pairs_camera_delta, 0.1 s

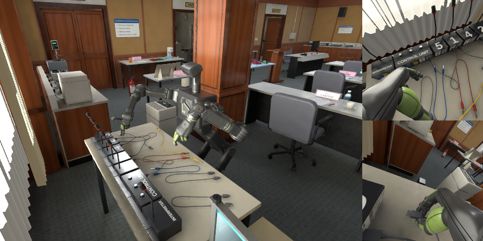R -484 105 1749, -15 91 38, -32 -41 85, 9, tips 15 33 124, 24 57 126, 7 56 125, -10 43 56, -22 41 51. L 12 93 1185, 7 60 79, 76 -54 35, 96, tips 15 12 123, 23 -106 124, 6 -106 125, -10 -40 66, -21 -39 60. Base. Camera 1642, 0 -91 -40

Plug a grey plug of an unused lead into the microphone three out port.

R: position x=-18 y=+3 z=-9 rotation rx=-0.3 ry=-1.3 rz=+0.5 grip=-9 thumb thumb_x=+2 thumb_y=+18 thumb_z=-6 index index_x=-2 index_y=-11 index_z=-4 middle middle_x=-1 middle_y=-8 middle_z=-4 ring ring_x=+0 ring_y=+0 ring_z=+0 little little_x=+1 little_y=-1 little_z=+1 | L: position x=+0 y=+0 z=+0 rotation rx=+0.0 ry=+0.0 rz=+0.1 thumb thumb_x=+0 thumb_y=+0 thumb_z=+0 index index_x=-1 index_y=+0 index_z=+0 middle middle_x=+0 middle_y=+0 middle_z=+0 ring ring_x=+0 ring_y=+0 ring_z=+0 little little_x=+0 little_y=+0 little_z=+0 | base forward=+0 left=+0 turn_left=+0.0
